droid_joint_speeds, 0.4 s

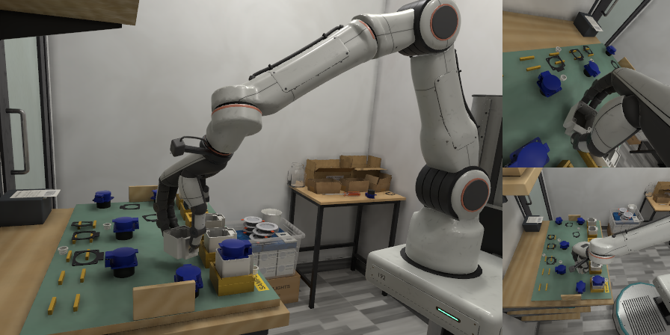R joints 12 16 105 -59 57 72, 613 -223 95, -2 1 -100, 29 -96 -1, 62, tips 22 25 176, 33 108 178, 9 108 177, -14 57 89, -30 56 80. Torso joints 471. Base. Camera 835 445 380, -48 -85 -19, -87 48 5

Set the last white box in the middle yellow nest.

[0.39, 0.06, -0.51, 0.79, 0.39, -1.79, 0.65, 0.000, 0.000, 0.000, -0.001, -0.005, 0.000, 0.001, -0.003, -0.001, -0.002, 0.002, -0.013, -0.001, 0.002, -0.010, 0.000, 0.000, 0.000, 0.000]
